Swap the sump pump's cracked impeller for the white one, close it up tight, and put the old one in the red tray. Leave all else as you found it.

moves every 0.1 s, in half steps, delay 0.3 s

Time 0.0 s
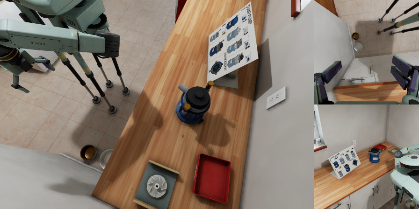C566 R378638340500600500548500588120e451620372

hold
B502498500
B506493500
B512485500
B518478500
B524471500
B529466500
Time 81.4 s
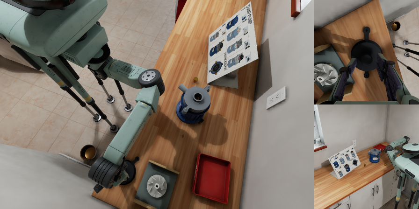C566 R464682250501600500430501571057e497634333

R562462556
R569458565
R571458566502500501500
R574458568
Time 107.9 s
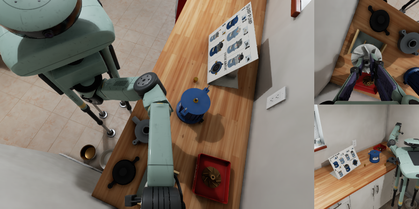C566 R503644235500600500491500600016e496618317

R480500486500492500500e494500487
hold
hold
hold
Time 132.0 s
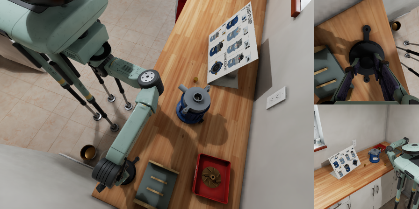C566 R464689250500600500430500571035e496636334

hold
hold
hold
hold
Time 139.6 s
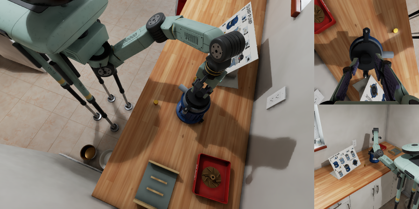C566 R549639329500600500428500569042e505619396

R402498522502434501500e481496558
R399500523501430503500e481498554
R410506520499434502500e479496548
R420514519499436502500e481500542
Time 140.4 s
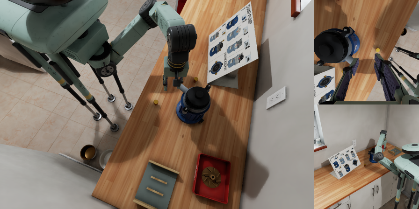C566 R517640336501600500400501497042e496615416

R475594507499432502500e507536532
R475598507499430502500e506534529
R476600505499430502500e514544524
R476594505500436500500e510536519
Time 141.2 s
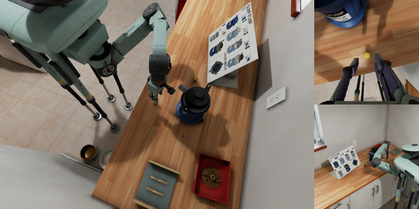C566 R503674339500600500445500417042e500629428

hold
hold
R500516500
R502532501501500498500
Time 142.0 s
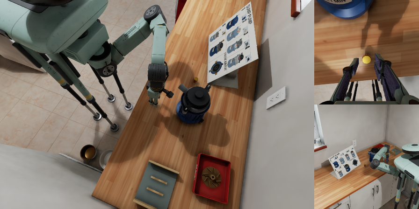C566 R503686339500600500452501412042e501632429

hold
R500498500500500500479
hold
R500500500
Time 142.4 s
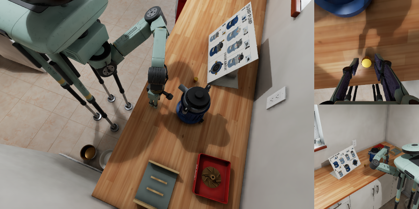C566 R503690339500600500452500412042e501634429

hold
hold
hold
hold
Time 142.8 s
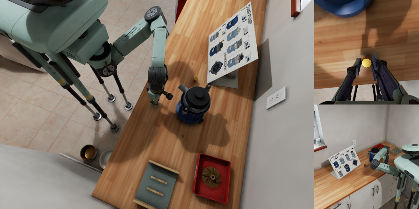C566 R503690339500600500452500412026e501634429

R500500500500500500495
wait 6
R500502500
hold
hold
R500480500
R500456500
R501436498500494500500e496486495
R504424498500484500500e507498488
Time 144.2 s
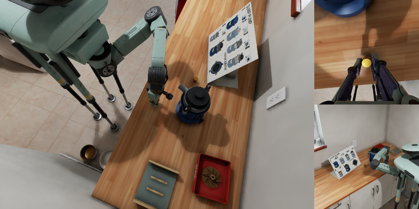C566 R502690339500600501452501412025e501634429

R511412493500460500500e497474480
R517400487500436500500e491456472
R520390481500420500500e489446464
R521394480500420500500e496458459
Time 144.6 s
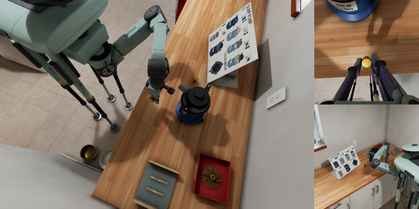C566 R503676339500600500460500409025e501632428

R523400481500422500500e492456458
R523412481500426500500e494466458
R533428475500426500500e505476450
R546448464500426500500e510482441
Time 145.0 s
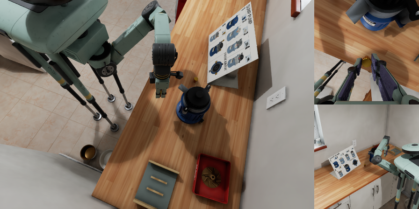C566 R507653335500600500514500401025e499622421

R560472451502426501500e513486434
R567490444501428498500e517494429
R575498437499426497500e521502422
R579500434499426497500e520506417
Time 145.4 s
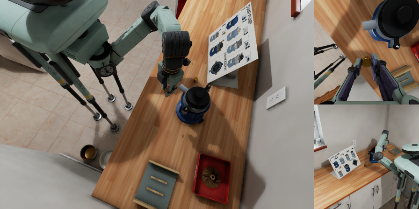C566 R515639329499600500564501423025e499616411

R566504445499438497500e513506429
R548504460499454497500e506504448
R525502480499476497500
R511500493
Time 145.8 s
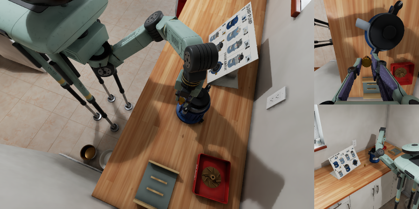C566 R530638316499600501594501465025e503616395

hold
hold
R499502502500500500500
R500502504
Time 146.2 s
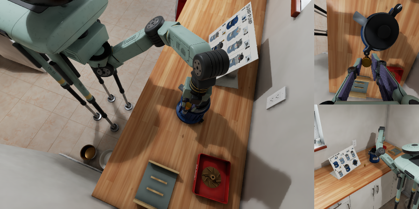C566 R535638312500600500598500480025e504617387

R502504508
R504506509
R503506506
R501508503
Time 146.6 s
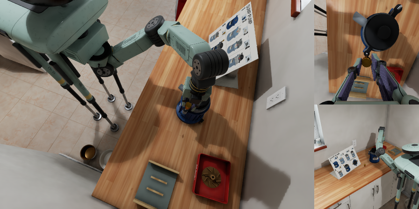C566 R535639313500600500598500480025e504617388

R500510500
R500510500
R500510500
R500510500
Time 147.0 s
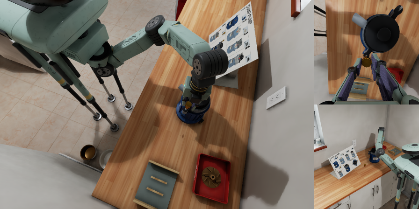C566 R535640314500600500598500480025e504617390

R500510500
R500512500
R500512500
R500510500
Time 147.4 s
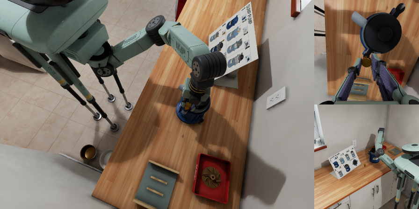C566 R536643314500600500598500480025e505618390

R500510500
R500506500
R500500500
R500498500
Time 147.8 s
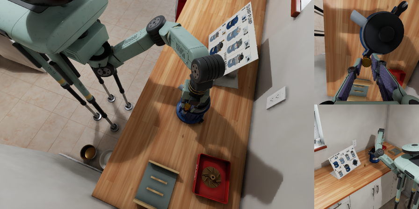C566 R536645314500600500598500480025e505619391

hold
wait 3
R500498500500550500500
R500498500500598500500
R500498500500622500500
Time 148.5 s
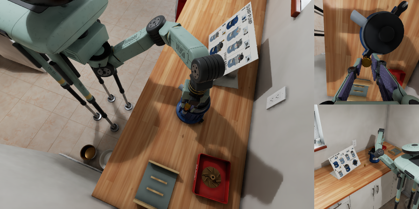C566 R536645314500600500598500480025e505619391

R500498500500620500500
R500498500500622500500e510516494
R499498502500624500500e504506498
R499498502500624500500e502504501
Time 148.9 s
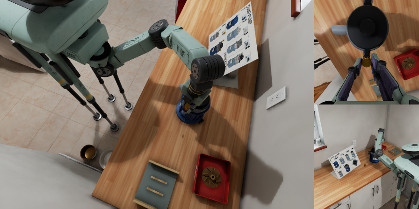C566 R536645314500600500564500423025e508622391

R499498502500624500500e500500500
R499498502500622500500e500498500
R499498502502622501500e498498499
R499498502502622501500e500500500
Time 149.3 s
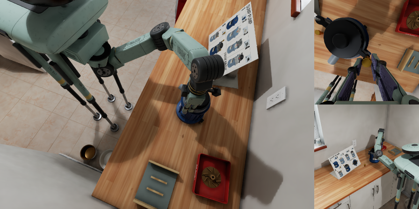C566 R536645314500600500480500402025e509625390

R499498502500622500500e500500500
R499498502500622500500e500500500
R501498503500622500500e500500500
R501498503500622500500e500500500
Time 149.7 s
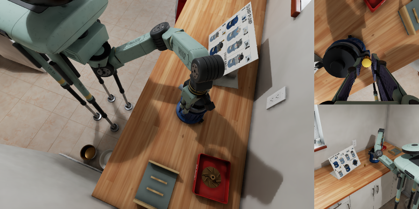C566 R536645314500600500411500454025e509625390

R501498503501624498500e500498500
R501498503501624498500e500498500
R501498503501624498500e500498500
R501498503500624500500e498498499
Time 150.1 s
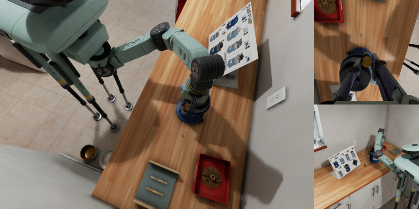C566 R535645314500600499408500539025e509625390

R502498501500622500500e498498499
R502498501501624498500e498498499
R502498501501624498500e498498499
R502498501500622500500e497498501
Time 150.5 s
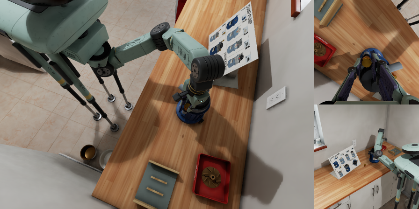C566 R535645314499600500472500596025e509625390

R502498501500614500510e497496501
R502498501500574500507
hold
hold
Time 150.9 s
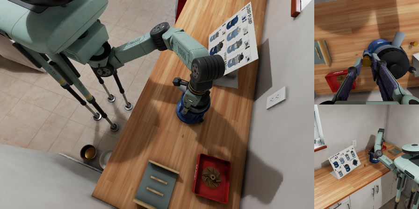C566 R535645314499600500558500582025e509625390

R500502500500492500500
R500502500500452500500
R500500500500408500500
R500498500500386500500
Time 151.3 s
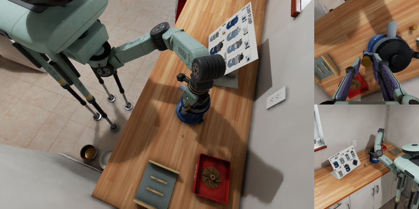C566 R536645314499600500574500568032e509625390

R500498500501380498500
R500500500500378500500
R500500500498380499500e492488507
R500500500498380499500e498496503
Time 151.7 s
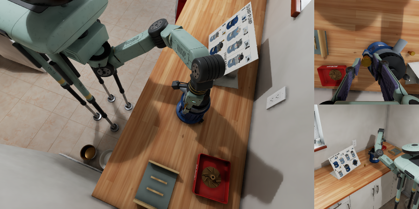C566 R536645314499600500518500598032e507622391

R500500500500380500500e500500500
R500500500500380500500e503504499
R500500500500380500500
R500500500500380500500e500502500
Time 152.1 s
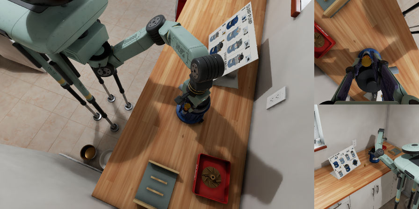C566 R536645314500600500436500577032e505619392

R500500500500378500500e500500500
R500500500500380500500e503504499
R500500500500382500500e499498502
R500500500498380499500e503504499
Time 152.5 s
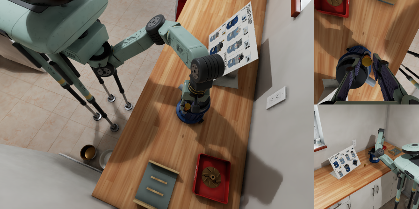C566 R535645314500600500400500501032e505618392

R500500500500382500500
R500500500500380500500e501504498
R500498500500378500500
R500500500500382500500e503504499
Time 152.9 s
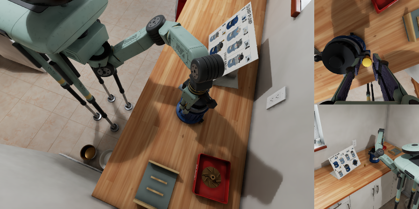C566 R536645314500600500434500425032e505619392

R500500500500380500500
R500502500500380500500e495492501
R500500500500380500500e495492501
R500498500500378500500e499498502
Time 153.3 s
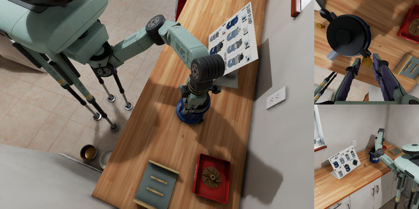C566 R536645314500600500515500401032e505618392

R500500500500388500488e500500500
R500500500500430500500
hold
hold
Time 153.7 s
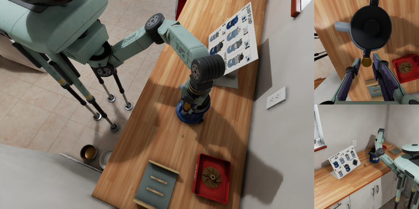C566 R536645314500600500585500448032e504617392

hold
hold
R500498500500508500500
R500500500500548500500
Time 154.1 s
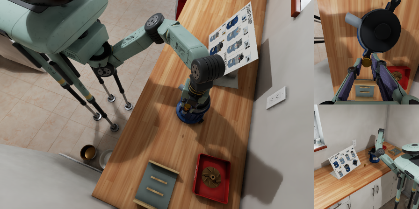C566 R535645314500600501594501466025e504617392

R500500500500592500500
R500500500500616500500
R500500500500620500500
R500500500500620500500
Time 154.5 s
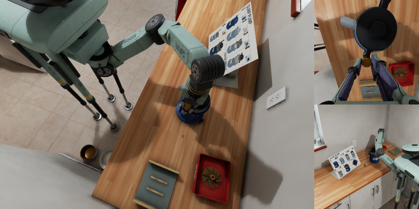C566 R536645314500600501584500446025e504617392

R500500500499618502500
R500500500499620502500e509516496
R499500502500620500500e504508500
R499500502500620500500e502500501
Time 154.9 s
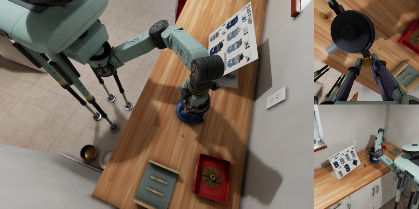C566 R536645314501600500514500401025e508623390

R499500502500620500500e502502501
R499500502502620501500e498498499
R499500502502620501500e498500499
R499500502500622500500e500500500
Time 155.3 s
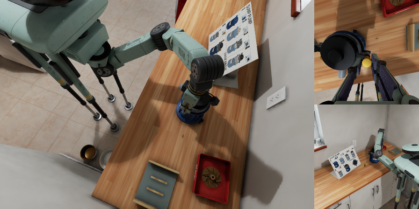C566 R536645314500600500433500425025e509625390

R499500502500620500500e502500501
R499500502500622500500e500500500
R501500503501622498500e500498500
R501500503501618498500e500498500
